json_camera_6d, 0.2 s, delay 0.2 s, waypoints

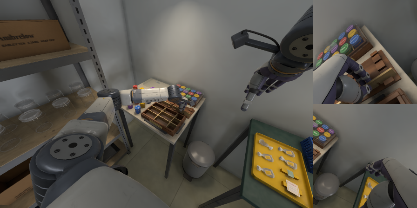R 301 -20 344, 0 76 65, 64 -50 58, 96, tips 15 -12 123, 21 106 124, 4 106 125, -13 107 122, -28 104 102. L 177 40 735, 3 74 68, -65 53 -55, 0, tips 15 -41 123, 23 -53 125, 6 -53 125, -10 -40 62, -18 -34 62. Base. Camera 544, 0 -76 -65
{"right": {"position": [0.301, -0.020, 0.344], "rotation": [-0.768, -0.416, 0.488, 0.641, -0.498, 0.585], "gripper": 0.096, "thumb": [0.015, -0.012, 0.123], "index": [0.021, 0.106, 0.124], "middle": [0.004, 0.106, 0.125], "ring": [-0.013, 0.107, 0.122], "little": [-0.028, 0.104, 0.102]}, "left": {"position": [0.177, 0.040, 0.735], "rotation": [0.756, 0.426, -0.496, -0.653, 0.525, -0.545], "gripper": 0.000, "thumb": [0.015, -0.041, 0.123], "index": [0.023, -0.053, 0.125], "middle": [0.006, -0.053, 0.125], "ring": [-0.010, -0.040, 0.062], "little": [-0.018, -0.034, 0.062]}, "base": [0.000, 0.000, 0.000]}

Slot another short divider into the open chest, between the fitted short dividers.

{"right": {"position": [0.300, -0.020, 0.345], "rotation": [-0.768, -0.416, 0.487, 0.641, -0.498, 0.585], "gripper": 0.096, "thumb": [0.015, -0.012, 0.123], "index": [0.021, 0.106, 0.124], "middle": [0.004, 0.106, 0.125], "ring": [-0.013, 0.107, 0.122], "little": [-0.028, 0.104, 0.102]}, "left": {"position": [0.177, 0.036, 0.731], "rotation": [0.756, 0.427, -0.496, -0.654, 0.527, -0.543], "gripper": 0.000, "thumb": [0.021, -0.078, 0.101], "index": [0.019, -0.033, 0.114], "middle": [0.005, -0.032, 0.112], "ring": [-0.010, -0.040, 0.062], "little": [-0.017, -0.035, 0.061]}, "base": [0.000, 0.000, 0.000]}
